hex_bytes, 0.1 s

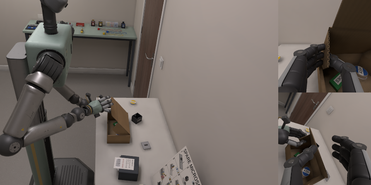R -95 875 1094, 59 20 78, 61 -74 -27, 36, tips 0 -28 145, 23 26 147, 0 26 146, -23 26 147. L -38 1038 1243, 100 -1 -7, -7 -1 -100, 0, tips 0 8 145, 23 -6 145, 0 -7 146, -23 -9 146. Base. Camera 1158, 7 58 81, 99 -12 0

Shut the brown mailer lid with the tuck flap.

8218238DE8677F97ADB7B8008008008008008008008008008008008007FE7FE805800800800FF3800800800800800800800800800800800800800800800
